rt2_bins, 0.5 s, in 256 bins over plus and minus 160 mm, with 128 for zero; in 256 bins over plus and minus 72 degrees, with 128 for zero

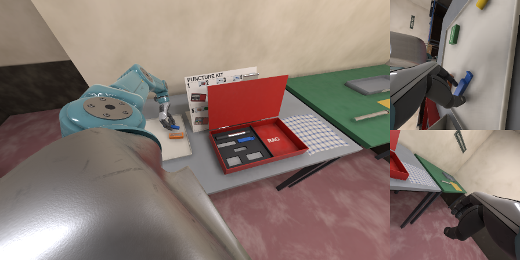R 540 -251 174, 34 3 -94, 94 9 34, 37, tips 15 21 124, 21 73 125, 4 73 125. L 275 577 20, 33 -35 -88, 73 68 0, 17, tips 15 -24 125, 15 -70 126, 7 -43 74. Base. Head 57 49. Camera 103 65 581, 36 55 -75, 84 -54 0

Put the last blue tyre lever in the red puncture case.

0 128 128 128 128 128 128 156 128 128 128 128 128 128 128 128 128 128 128 128 128 128 128 255 128 121 128 128 138 128 128 128 128 128 128 128 128 128
